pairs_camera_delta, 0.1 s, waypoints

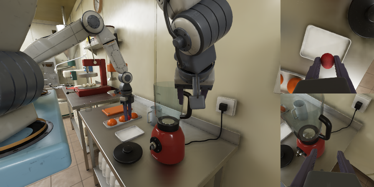R 156 25 390, 27 51 81, 93 7 -36, 44. L -74 145 770, 4 96 26, -50 25 -83, 29. Camera 1357, -2 -97 -25

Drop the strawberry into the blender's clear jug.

R: position x=+0 y=+0 z=+0 rotation rx=-0.6 ry=+0.1 rz=-0.5 | L: position x=+28 y=-83 z=-47 rotation rx=+0.1 ry=-7.1 rz=-3.5 grip=-1
